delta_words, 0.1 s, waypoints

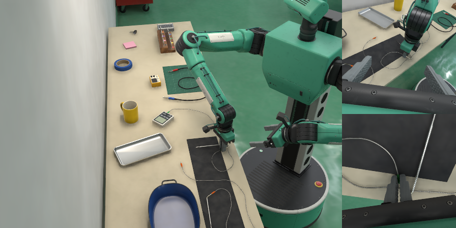R 211 1283 1316, 0 100 -1, -45 1 90, 5. L 333 1061 1153, -65 54 53, 63 -1 78, 110. Camera 2098, -2 63 78, 100 3 0

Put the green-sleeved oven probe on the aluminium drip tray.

R left 37 up 36 away 1 tipaway 0 close 5 L up 1 cw 1
